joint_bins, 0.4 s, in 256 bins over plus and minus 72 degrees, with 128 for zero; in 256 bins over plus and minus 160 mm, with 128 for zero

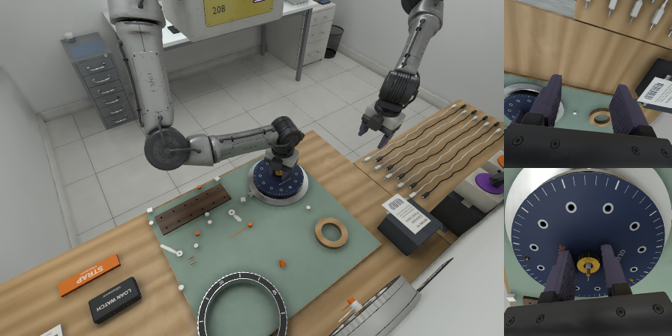R joints 32 18 -82 98 34 -87 -39, 324 -6 61, 0 -1 -100, 89 46 0, 33. L joints 73 49 -105 107 70 -68 -22, 450 248 191, 0 1 -100, 100 9 0, 60. Torso joints 568. Base. Camera 736 -409 756, -52 37 -77, 56 83 2

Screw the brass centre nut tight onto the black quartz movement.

144 128 108 128 139 139 62 90 128 128 128 128 128 128 128 163 128 128 128 128
